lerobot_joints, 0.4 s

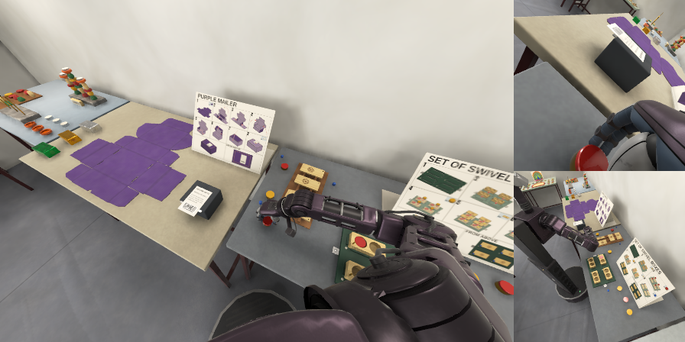R joints 12 58 -44 120 46 -47 3, 375 -159 40, 0 0 -100, 69 72 0, 31, tips 13 17 104, 20 60 105, 5 61 105, -9 36 47, -18 35 43. Torso joints 707. Base. Camera 124 -29 645, 62 -22 -75, -33 -94 0
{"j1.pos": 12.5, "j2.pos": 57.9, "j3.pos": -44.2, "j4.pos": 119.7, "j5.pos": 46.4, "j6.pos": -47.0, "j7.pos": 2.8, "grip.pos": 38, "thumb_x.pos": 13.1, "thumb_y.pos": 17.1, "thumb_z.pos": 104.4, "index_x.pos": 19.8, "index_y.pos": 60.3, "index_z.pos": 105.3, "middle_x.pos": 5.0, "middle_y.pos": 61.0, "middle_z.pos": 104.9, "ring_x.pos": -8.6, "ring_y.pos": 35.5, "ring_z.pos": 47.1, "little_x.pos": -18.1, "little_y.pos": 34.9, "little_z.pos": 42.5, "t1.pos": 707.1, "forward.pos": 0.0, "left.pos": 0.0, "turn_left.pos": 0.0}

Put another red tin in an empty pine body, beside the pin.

{"j1.pos": 7.6, "j2.pos": 75.8, "j3.pos": -37.2, "j4.pos": 128.2, "j5.pos": 54.6, "j6.pos": -40.6, "j7.pos": 9.0, "grip.pos": 20, "thumb_x.pos": 14.1, "thumb_y.pos": 34.7, "thumb_z.pos": 100.3, "index_x.pos": 18.7, "index_y.pos": 51.8, "index_z.pos": 103.2, "middle_x.pos": 5.4, "middle_y.pos": 53.2, "middle_z.pos": 102.4, "ring_x.pos": -8.9, "ring_y.pos": 35.8, "ring_z.pos": 46.8, "little_x.pos": -17.6, "little_y.pos": 34.1, "little_z.pos": 43.2, "t1.pos": 707.1, "forward.pos": -0.1, "left.pos": 0.1, "turn_left.pos": 0.0}
